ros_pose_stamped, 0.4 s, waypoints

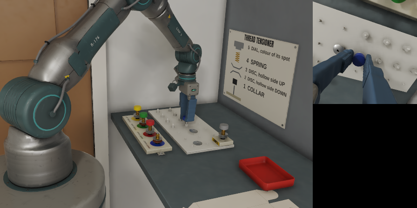R 622 -209 43, -1 -1 -100, 76 65 -1, 28. Base. Camera -549 -507 517, 89 32 -33, 34 -94 2
pose: {position: {x: 0.6221, y: -0.2088, z: 0.0430}, orientation: {x: -0.420, y: -0.908, z: 0.004, w: 0.003}}
gripper: {position: 0.0282}
base: {forward: 0.0000, left: 0.0000, turn_left: 0.000}

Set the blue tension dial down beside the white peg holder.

pose: {position: {x: 0.6216, y: -0.2098, z: 0.0340}, orientation: {x: -0.420, y: -0.908, z: 0.004, w: 0.003}}
gripper: {position: 0.0002}
base: {forward: 0.0002, left: 0.0000, turn_left: 0.000}
